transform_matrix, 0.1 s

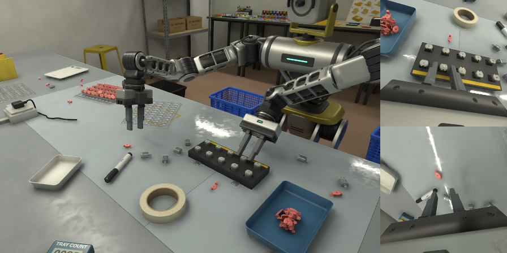R 623 -300 79, 26 17 -95, -97 4 -26, 30. L 477 37 40, 77 0 -64, 0 -100 0, 29. Base. Camera 1046 352 486, -64 -60 -48, -68 73 -2
right matrix: 0.007 -0.966 0.259 0.623 -0.985 0.038 0.170 -0.300 -0.175 -0.256 -0.951 0.079; gripper: 0.030
left matrix: 0.639 0.002 0.770 0.477 -0.002 -1.000 0.005 0.037 0.770 -0.004 -0.639 0.040; gripper: 0.029
base: 0.000 0.000 0.000

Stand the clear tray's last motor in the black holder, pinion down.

right matrix: -0.258 -0.935 0.242 0.628 -0.944 0.298 0.142 -0.304 -0.205 -0.191 -0.960 0.077
left matrix: 0.639 0.002 0.769 0.477 -0.002 -1.000 0.005 0.037 0.769 -0.004 -0.639 0.040
